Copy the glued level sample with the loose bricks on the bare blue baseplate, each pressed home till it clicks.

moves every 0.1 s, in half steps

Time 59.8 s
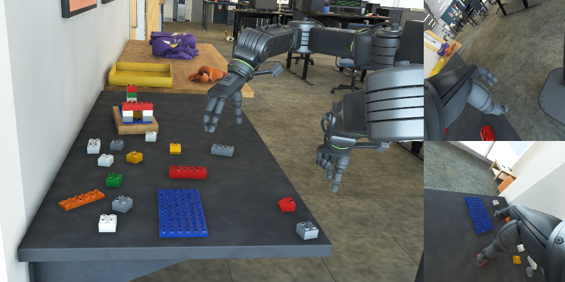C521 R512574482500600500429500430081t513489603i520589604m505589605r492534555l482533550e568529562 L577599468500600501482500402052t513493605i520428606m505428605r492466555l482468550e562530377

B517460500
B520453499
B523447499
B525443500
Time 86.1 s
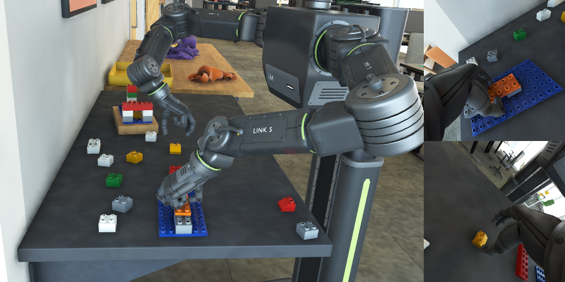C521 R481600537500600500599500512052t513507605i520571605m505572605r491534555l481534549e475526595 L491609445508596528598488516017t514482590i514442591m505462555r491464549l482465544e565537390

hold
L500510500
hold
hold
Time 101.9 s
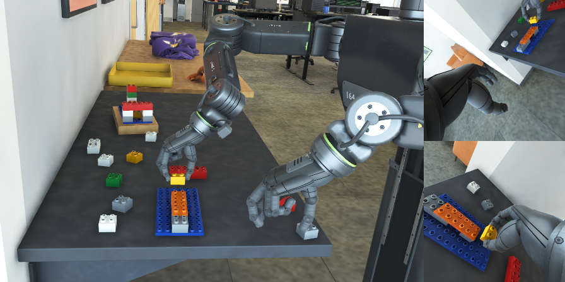C521 R487599461500600500401500489028t513517605i520558606m505558605r492536548l482535543e512528535 L532579384500600500598500481052t513493604i520428605m506428605r492466555l482467550e624527349

Rm500497499r500499502
Rt501508498i500496499
Rt500510498i499495499m500496499
Rt500511498r500501499
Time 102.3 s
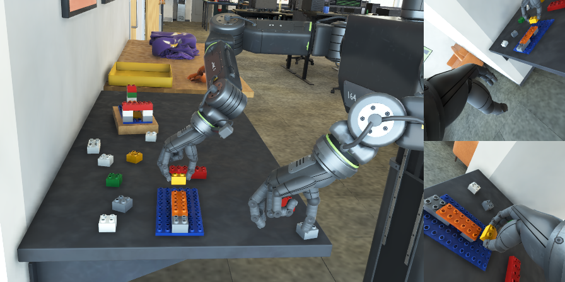C521 R488599461500600500401500489028t513518605i520558605m505558605r492535549l482535544e512528535 L532579383500600500598500481052t513493604i520428605m506428605r492466555l482467550e624527349

Rt501514497i499493498m500494498l500500499
Rt501515497i499492498m500493498
Rr499500499
hold
R502494504t501514497i499493498m500494498 L487502510500498500500
R502486504e499486498 L467508524500496500500
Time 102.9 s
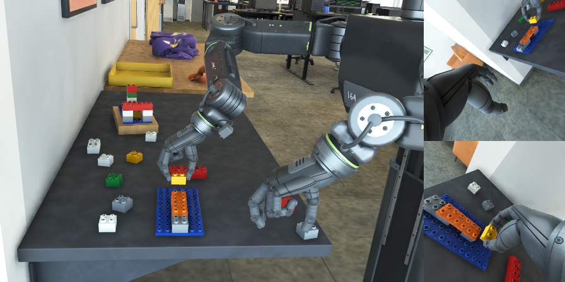C521 R488599461500600500401500489027t513518605i520558605m505558605r491536548l481535543e512528535 L532579383500600500598500481052t513493604i520428605m506428605r492466555l482467550e623527349

R504500505t501512498i500494499m500495498e499480494 L433516542500492500500
R504528505r500501499e498494486 L404524560500488500500
R504550505 L383530572500484500500
R502552504 L372532580498482501500
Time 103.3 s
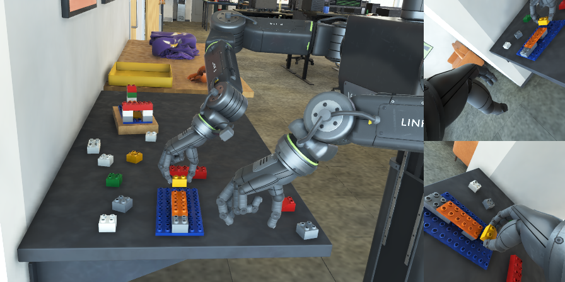C521 R488602461500600500401500489027t513518605i520558606m505558605r491536547l481535543e512527533 L518583391501600501599499487052t513493604i520428605m506428605r492466555l482467550e605527350

R502538504t500510498i499495499m500496499 L368534581499482503500
R503520503t500509498 L367534584499482503500
R503506503t500508499i499496499 L367534584499482503500e354518579
Rr500499501 L367534584499482503500e359518594
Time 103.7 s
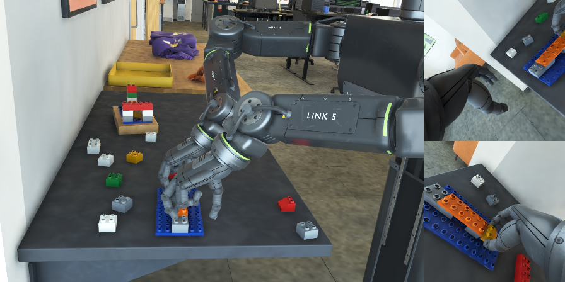C521 R488607461500600500401500489028t513518605i520558606m505558605r491536547l481535543e512530533 L496589404501600500600499497052t513493604i520428605m506428605r492466555l482467550e579529360

L366534582499482503500
L367534584499482503500
Rt501508498m500497499l501500501 L369534583499482503500
Ri500497499r500500501 L372532580500482504500
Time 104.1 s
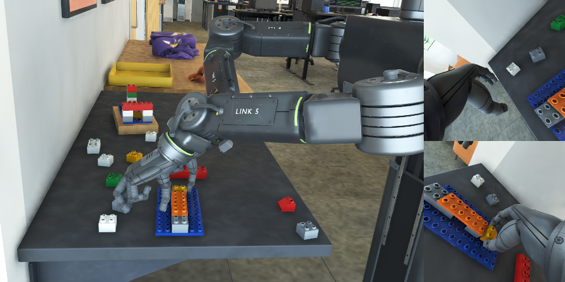C521 R488607461500600500401500489028t513517605i520558605m505558605r491535548l481535543e512530533 L473595418502600500600498507052t513493604i520428605m506428605r492466555l482467550e558533379

Rt501507499 L389528569500484504500
Rt501509498i500496499 L411522555500488504500
Rt501514497i499493498m499494497 L444512535
Rt501518496i499492498m499492497r500500499 L473506517499496503500
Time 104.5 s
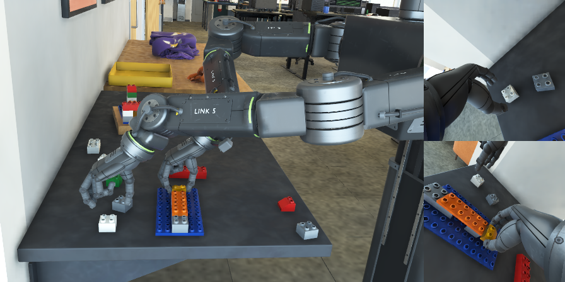C521 R488607462500600500401500489028t513518605i520558605m505558605r491536549l482535544e512530533 L457599428501600501599499514052t513493604i520428605m506428605r492466555l482467550e547539399

Ri499491498l500500499 L492500506
Rt502519495i499491498m500492497 L500498500499498503500
Rr500501499
Rt501517496m500492498
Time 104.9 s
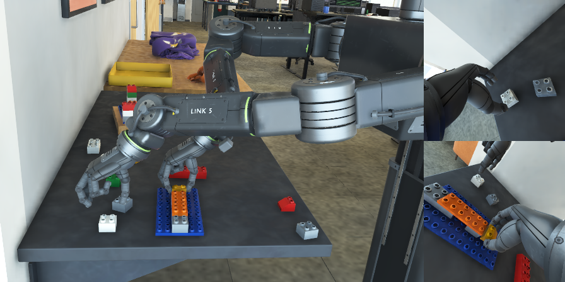C521 R488607461500600500401500489027t513518605i520558605m505558605r491536548l482535543e512530533 L455600429500600500599500515052t513493604i520428605m506428605r492466555l482467550e547539402

Rt501516496m500493498
Rt501515497i499492498
Rt501514497
R503498497t501513497i499493498m500494498 L505498497
hold
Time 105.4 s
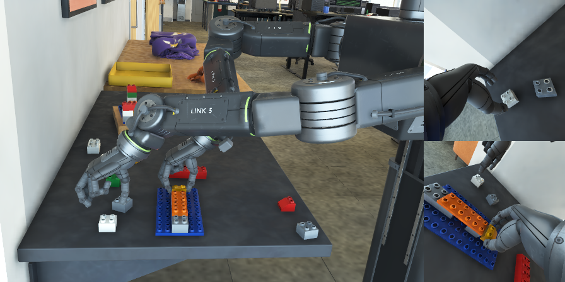C521 R488607461500600500401500489027t513518605i520558605m505558605r491536547l482535543e512530533 L455600429500600500599500515052t513493604i520428605m506428605r492466555l482467550e547539402

Rt501512497
Rt501513497
Rt501514497m499494498
Rt502517496i499492498m499493497
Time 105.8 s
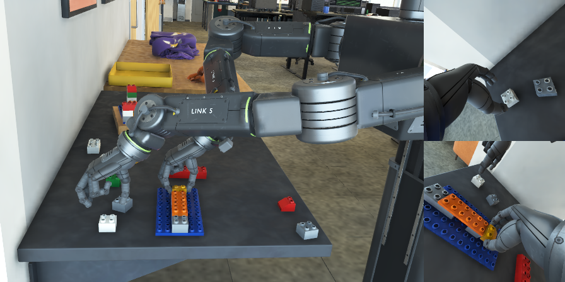C521 R488607461500600500401500489027t513518605i520557605m505558605r491536547l482535543e512530532 L456600428500600500599500515052t513493604i520428605m506428605r492466555l482467550e547539401

Rt502518496m499492497
R502500499
R501504497i499491498
R501506497t501517496
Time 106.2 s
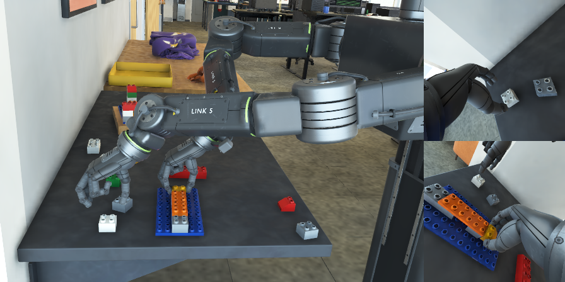C521 R488607461500600500401500489027t514518605i520557605m505557605r491536547l482535543e512530532 L456600428500600500599500515052t513493604i520428605m506428605r492466555l482467550e547539401

R501508497i499492498m500493498
R501506497t501516496
R502504495t501515497m500494498
R500502496t501514497i499493498
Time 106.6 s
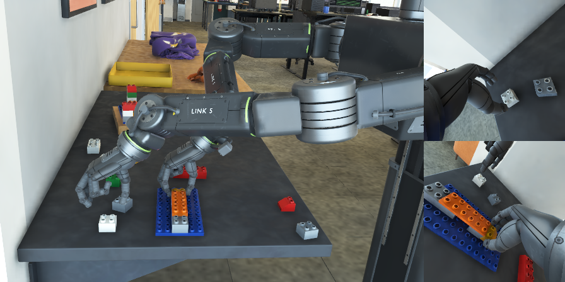C521 R488609460500600500401500489027t513518605i520557605m505558605r491536547l482535543e512531532 L455600428500600500599500515052t513493604i520428605m506428605r492466555l482467550e547539401

R499500498
R497500503t501514497
R499500507
R504500509
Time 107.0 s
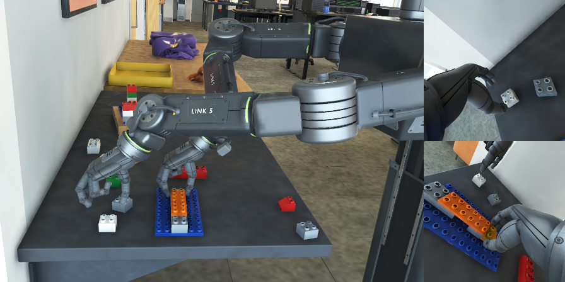C521 R488609461500600500401500489027t513518605i520557605m505558605r491536547l482535543e512532532 L456600428500600500599500515052t513493604i520428605m506428605r492466555l482467550e547539401

R509500505t501515496
R511500499
R505502496t501516496i499492498
R500504496t501522494i498488497m500490497
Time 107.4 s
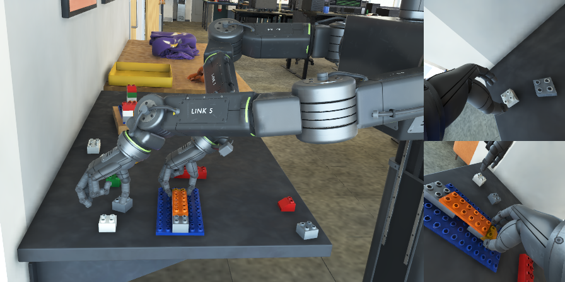C521 R488609461500600500401500489027t513518604i520558605m505558605r491536547l482535543e512532532 L456600428500600500599500515052t513493604i520428605m506428605r492466555l482467550e547539401

R498510496t503536485i497481494m499483493r500499500e499500489
R500516500t505544478i497477491m499479490e500504491
R500520500t506544477
R501522502r500501499
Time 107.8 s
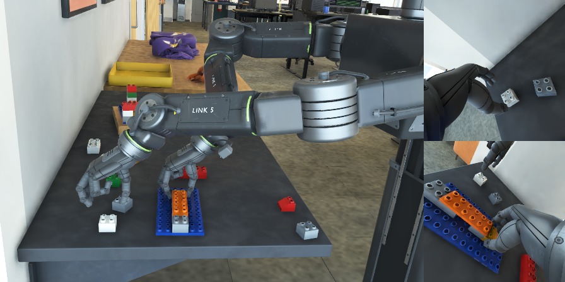C521 R488610460499600500401499489025t513519604i521556605m503556604r492535548l482535543e512532531 L456599428500600500599500515052t513493604i520428605m506428605r492466555l482467550e547539402

Rt506543478m501481491
Rt505542479i496479492
Rt505540481i496480493m502482492
R501518502t505539482i497481493m502483493
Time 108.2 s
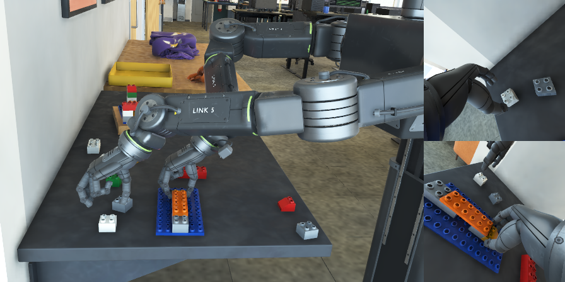C521 R488610460500600500401500489025t512519604i519556605m505556604r492536547l482535543e512532531 L456599428500600500599500515052t513493604i520428605m506428605r492466555l482467550e547539402

Rt505538483
Rt504537484i498482494m499484494
R500512500t503535485i497483494m499485494
R502506499t503532488i497485495m499486495
R500502500t501515496i499493498m500493498
